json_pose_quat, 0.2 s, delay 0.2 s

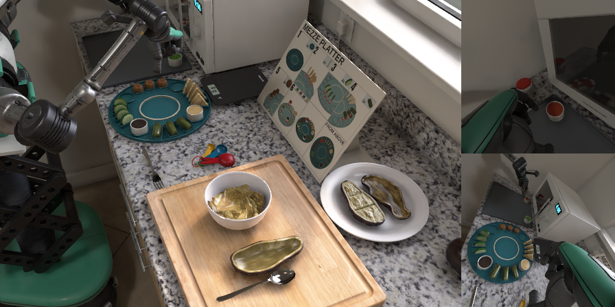R 472 -330 290, 0 0 -100, 50 87 0, 29, tips 16 16 107, 16 78 108, 6 43 75, -10 41 66, -21 39 59. L 570 320 102, 38 -10 -92, -32 -95 -3, 42, tips 15 -7 124, 15 -86 125, 7 -43 74, -10 -40 66, -22 -39 59. Base. Camera 211 -1401 973, 29 68 -67, 92 -39 0
{"right": {"position": [0.472, -0.330, 0.290], "rotation": [0.001, -0.258, -0.966, 0.002], "gripper": 0.029, "thumb": [0.016, 0.016, 0.107], "index": [0.016, 0.078, 0.108], "middle": [0.006, 0.043, 0.075], "ring": [-0.010, 0.041, 0.066], "little": [-0.021, 0.039, 0.059]}, "left": {"position": [0.570, 0.320, 0.102], "rotation": [0.017, 0.967, -0.161, 0.199], "gripper": 0.042, "thumb": [0.015, -0.007, 0.124], "index": [0.015, -0.086, 0.125], "middle": [0.007, -0.043, 0.074], "ring": [-0.010, -0.040, 0.066], "little": [-0.022, -0.039, 0.059]}, "base": [0.000, 0.000, 0.000]}

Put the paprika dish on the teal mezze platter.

{"right": {"thumb": [0.015, 0.017, 0.107], "middle": [0.006, 0.043, 0.074], "ring": [-0.010, 0.041, 0.065]}, "left": {"position": [0.583, 0.359, 0.078], "rotation": [0.011, 0.976, -0.038, 0.214], "middle": [0.007, -0.044, 0.074], "little": [-0.021, -0.040, 0.058]}}
